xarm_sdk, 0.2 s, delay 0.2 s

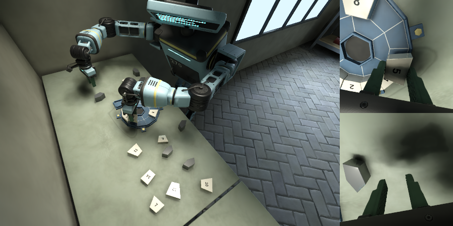R 572 -346 74, 0 0 -100, -4 -100 0, 33. L 563 33 73, 0 -1 -100, 87 50 -1, 37. Base. Camera 859 489 768, -51 -37 -78, -66 75 8
right.set_servo_cartesian([572.4, -345.5, 74.1, -179.8, -0.1, -2.1])
right.set_gripper_position(256)
left.set_servo_cartesian([563.3, 33.0, 72.6, -179.6, 0.4, 119.9])
left.set_gripper_position(285)
base.move(0.0, 0.0, 0.0)

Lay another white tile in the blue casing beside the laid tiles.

right.set_servo_cartesian([572.1, -345.0, 74.9, -179.8, -0.2, -2.1])
left.set_servo_cartesian([565.5, 30.0, 70.3, -179.9, 0.8, 117.9])
left.set_gripper_position(1)
base.move(0.1, 0.1, 0.0)
